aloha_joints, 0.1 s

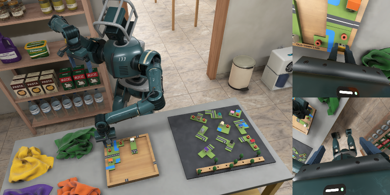R joints 149 17 -107 86 -35 98 -115, 349 -42 405, 0 0 -100, 0 -100 0, 110. L joints 92 36 -102 85 -87 79 91, 520 182 42, 0 0 -100, 66 -75 0, 21. Torso joints 364. Base. Camera 1008 798 1090, -60 -40 -69, -49 87 -8
[1.605, 0.620, -1.778, 1.489, -1.525, 1.386, 1.587, 0.19, 2.592, 0.302, -1.863, 1.506, -0.617, 1.715, -2.016, 1.00, 0.364, 0.000, 0.000, 0.000]

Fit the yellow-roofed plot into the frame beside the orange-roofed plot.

[1.603, 0.620, -1.779, 1.489, -1.526, 1.385, 1.587, 0.33, 2.592, 0.302, -1.863, 1.505, -0.618, 1.716, -2.016, 1.00, 0.364, 0.000, 0.000, 0.000]
